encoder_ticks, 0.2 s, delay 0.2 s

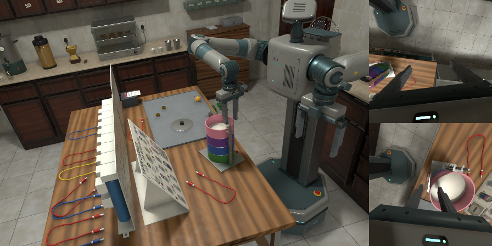R joints 108 9 -97 98 -73 84 -5, 534 61 200, 0 0 -100, 100 2 0, 48. L joints -19 123 22 100 121 -85 21, 507 502 305, 0 0 -100, 0 100 0, 128. Torso joints 688. Base. Camera 1219 963 915, -37 -76 -53, -86 49 -11
3273,2149,947,3158,1214,3004,1995,48,1836,3448,2297,3190,3420,1086,2283,128,688,0,0,2048

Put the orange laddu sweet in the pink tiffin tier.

3279,2149,952,3153,1223,3012,1992,50,1836,3448,2297,3191,3420,1086,2284,128,688,0,0,2048
